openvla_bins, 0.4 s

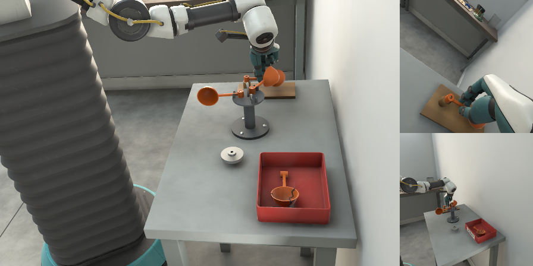R 175 -167 1174, 13 80 59, 17 -60 78, 1, tips 15 38 125, 24 54 126, 7 55 125, -10 40 62, -21 40 56. Base. Camera 635, -13 -80 -59

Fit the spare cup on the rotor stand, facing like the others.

127 118 122 128 128 128 0 128 128 128 128 128 128 128 128 128 128 129 125 127 128 127 128 128 128
